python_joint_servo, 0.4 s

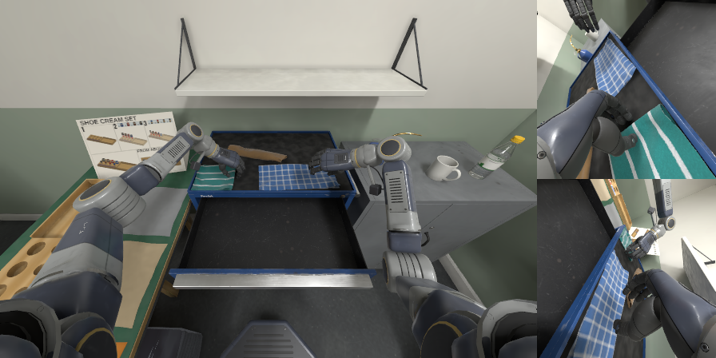R joints 33 47 -26 80 66 -89 -86, 594 -195 1060, 50 10 -86, 4 99 14, 47, tips 15 15 124, 21 78 125, 4 78 125, -13 78 121, -28 80 109. L joints 22 77 -77 34 107 -73 -90, 659 152 982, 17 1 -99, 0 100 1, 25, tips 15 -27 124, 21 -66 125, 4 -67 125, -13 -67 121, -27 -69 109. Torso joints 655. Base. Head 0 46. Camera 116 0 1518, 70 0 -72, 0 -100 0
right.servo_j([0.570, 0.816, -0.454, 1.399, 1.151, -1.546, -1.499])
right.gripper.move(0.047)
right.move_thumb(0.015, 0.015, 0.124)
right.move_index(0.021, 0.078, 0.125)
right.move_middle(0.004, 0.078, 0.125)
right.move_ring(-0.013, 0.078, 0.121)
right.move_little(-0.028, 0.080, 0.109)
left.servo_j([0.384, 1.344, -1.335, 0.586, 1.875, -1.271, -1.562])
left.gripper.move(0.025)
left.move_thumb(0.015, -0.027, 0.124)
left.move_index(0.021, -0.066, 0.125)
left.move_middle(0.004, -0.067, 0.125)
left.move_ring(-0.013, -0.067, 0.121)
left.move_little(-0.027, -0.069, 0.109)
torso.move(0.655)
base.move(0.000, 0.000, 0.000)
head.move(0.002, 0.798)

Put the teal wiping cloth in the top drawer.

right.servo_j([0.570, 0.816, -0.454, 1.398, 1.151, -1.546, -1.499])
right.move_index(0.022, 0.078, 0.125)
right.move_middle(0.003, 0.077, 0.126)
right.move_little(-0.027, 0.080, 0.109)
left.servo_j([0.378, 1.335, -1.333, 0.574, 1.872, -1.266, -1.574])
